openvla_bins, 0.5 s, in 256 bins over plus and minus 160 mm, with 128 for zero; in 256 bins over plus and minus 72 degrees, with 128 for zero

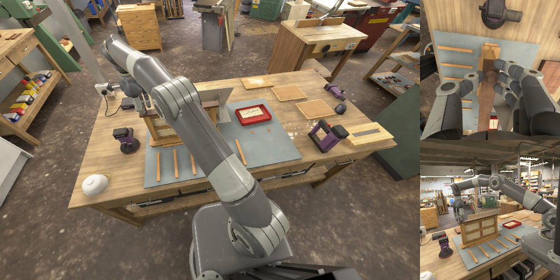R -346 -164 806, 0 60 80, -27 -77 58, 27, tips 0 -24 176, 30 16 177, 0 27 179, -30 19 177. Base. Head -11 53. Camera 846, 0 -60 -80

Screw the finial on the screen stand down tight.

127 128 128 128 188 208 20 128 131 127 128 127 128 128 127 128 128 126 128 128 128 128 128 128
